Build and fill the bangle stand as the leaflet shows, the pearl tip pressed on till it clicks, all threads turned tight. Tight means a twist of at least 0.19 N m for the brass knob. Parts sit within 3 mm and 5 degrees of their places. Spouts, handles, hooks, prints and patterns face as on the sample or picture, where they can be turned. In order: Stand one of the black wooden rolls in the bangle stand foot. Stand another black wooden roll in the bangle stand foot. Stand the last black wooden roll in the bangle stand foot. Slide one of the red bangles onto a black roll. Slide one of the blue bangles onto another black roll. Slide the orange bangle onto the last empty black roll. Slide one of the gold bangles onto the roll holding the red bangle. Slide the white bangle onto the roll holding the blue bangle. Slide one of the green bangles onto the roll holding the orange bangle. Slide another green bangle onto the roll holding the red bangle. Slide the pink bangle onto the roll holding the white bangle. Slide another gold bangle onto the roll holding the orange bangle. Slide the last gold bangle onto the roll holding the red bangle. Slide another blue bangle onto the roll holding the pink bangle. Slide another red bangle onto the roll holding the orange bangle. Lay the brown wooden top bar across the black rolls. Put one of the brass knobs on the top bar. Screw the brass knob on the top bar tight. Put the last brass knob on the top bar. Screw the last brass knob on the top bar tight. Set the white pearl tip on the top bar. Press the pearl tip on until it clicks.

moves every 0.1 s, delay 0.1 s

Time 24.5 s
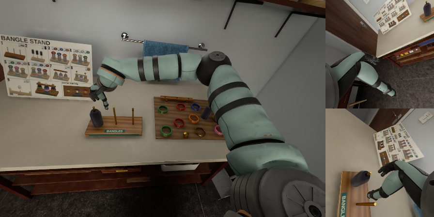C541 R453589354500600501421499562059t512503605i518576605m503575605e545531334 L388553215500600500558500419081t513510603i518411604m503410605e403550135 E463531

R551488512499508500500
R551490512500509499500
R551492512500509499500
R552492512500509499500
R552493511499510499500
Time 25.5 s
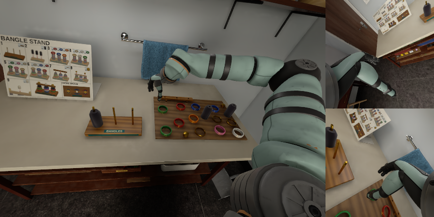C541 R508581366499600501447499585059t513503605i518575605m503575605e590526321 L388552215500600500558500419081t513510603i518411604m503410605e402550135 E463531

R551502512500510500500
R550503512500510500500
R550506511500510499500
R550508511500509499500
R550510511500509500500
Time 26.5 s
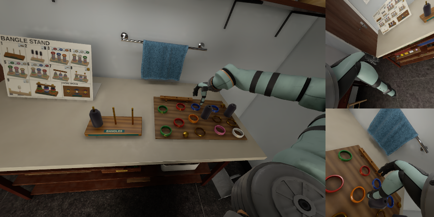C541 R562591379500600500480500598059t513503605i518575605m503575605e611528299 L387552215500600500558500419081t513510603i518411604m503410605e402549135 E463531

R536514508500506500500
R529512506500505499500
R520509504
R513506502501501500500
R507502501
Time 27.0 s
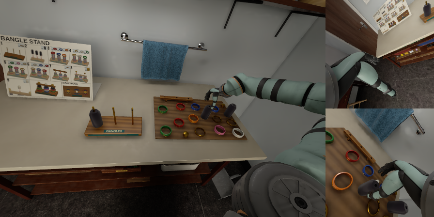C541 R580599383500600499489501599059t513503605i518575605m503575605e612528298 L387552215500600500558500419081t513510603i518411604m503410605e402549135 E463531

R502500499
hold
hold
hold
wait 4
R499499498
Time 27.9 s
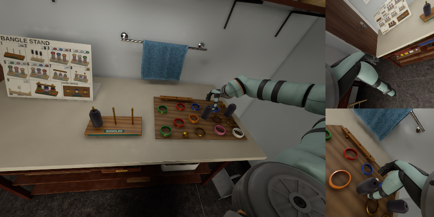C541 R582600384500600500490500599059t513503605i518575605m503575605e612528298 L387552215500600500558500419081t513510603i518411604m503410605e402549135 E463531

hold
R500498499
hold
hold
R503505502
R506512505
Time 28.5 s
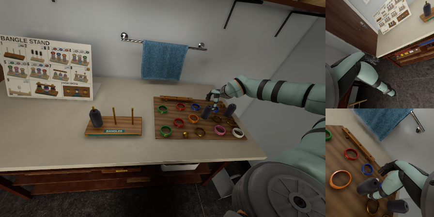C541 R582600384500600500490500599059t513503605i518575605m503575605e612528298 L387552216500600500558500419081t513510603i518411604m503410605e402549135 E463531

R505517504499500500500
R503520502
R501517501
R501512499
R501506499
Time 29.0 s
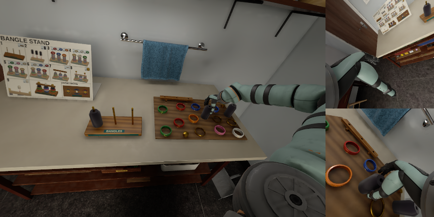C541 R583610386500600499490501599059t513503605i518575605m503575605e610529303 L387552215500600500558500419081t513510603i518411604m503410605e402549135 E463531

hold
R500498499
hold
Rt500502500i500497500m500497500
Rt500508500i500491500m500492500
Rt500511500i500487500m500488500
Rt500511500i500488500m500488500
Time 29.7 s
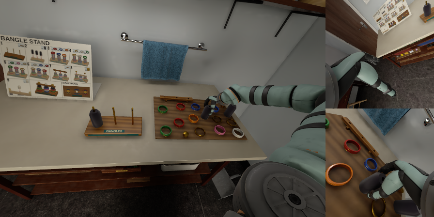C541 R584611386500600499490501599055t513505605i518572605m503572605e609529304 L387552215500600500558500419081t513510603i518411604m503410605e402549135 E463531

Rt500510500i500495500m500495500
Rt500498500i500501500m500498500
Rt501508499i499494499m500498499
Rt501517497i499487498m500494499
Rt502525494i499483496m500492498
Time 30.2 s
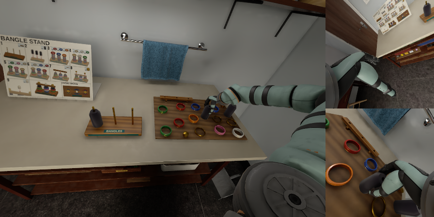C541 R584611386500600499490501599040t513512605i518564605m503564605e609529304 L387552215500600500558500419081t513510603i518411604m503410605e402549135 E463531

hold
Rt502526494i499482496m501490498
hold
hold
R500491499
R498483499
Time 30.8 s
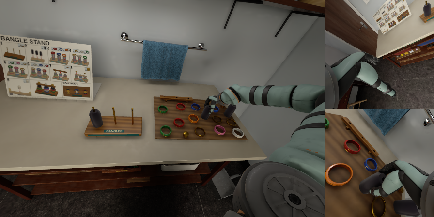C541 R584611386500600499490501599037t513513605i518562605m504563606e609529304 L387552215500600500558500419081t513510603i518411604m503410605e402549135 E463531

R490478496
R479477493
R468478490
R459480488
R454481487
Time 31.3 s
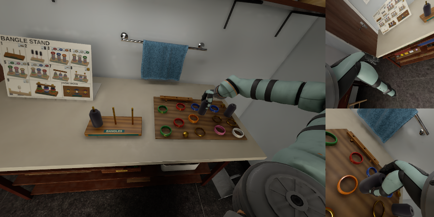C541 R572600383500600500490500599037t513513605i518562606m504563606e611528301 L387552215500600500558500419081t513510603i518411604m503410605e402549135 E463531

R453481486
R453482486
R452482486
R452482486
R452483486
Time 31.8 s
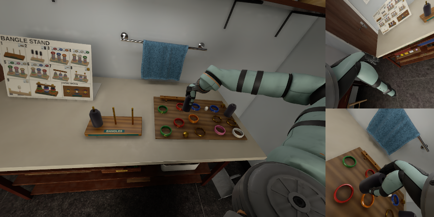C541 R546591376500600500490500599037t513513605i518562606m504563606e606528306 L387552215500600500558500419081t513510603i518411604m503410605e402549135 E463531

R452483486e475498523
R453483487e472495523
R453483486e469492522
R452484486e466493522
R452485486
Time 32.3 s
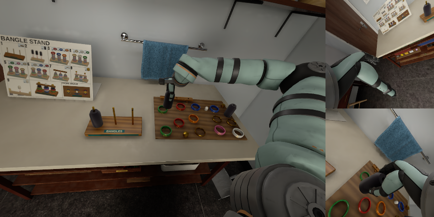C541 R519582369500600500490500599037t513513605i518562606m504562606e593526318 L388552215500600500558500419081t513510603i518411604m503410605e402549135 E463531

R452487486
R452488486t501526494m500491497
R451490486
R451492486
R452494486
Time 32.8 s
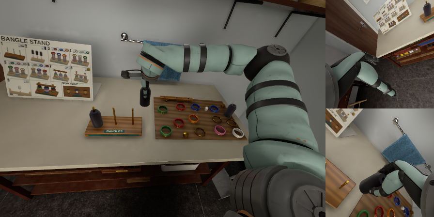C541 R492577361500600499490501599037t513513605i518562606m503562605e571523328 L388553215500600500558500419081t513510603i518411604m503410605e402550135 E463531

R453497486
R456500487
R463502489
R470502491
R479503493
